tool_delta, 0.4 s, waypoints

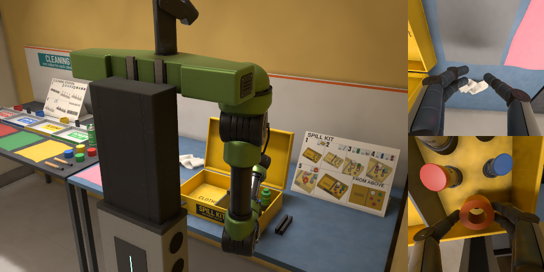R 145 826 1275, 0 100 0, 79 0 -61, 50, tips 0 -33 145, 12 33 146, -12 34 147. L -235 694 1627, 9 98 15, -84 0 54, 26, tips 0 22 146, 12 -21 147, -12 -21 147. Base. Camera 1736, 0 38 93, 100 1 0

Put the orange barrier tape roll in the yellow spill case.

R500499510500500500485t500513497i500489498m500488498 L500500500500500500501t500500500i500500500m500500500 B500500500
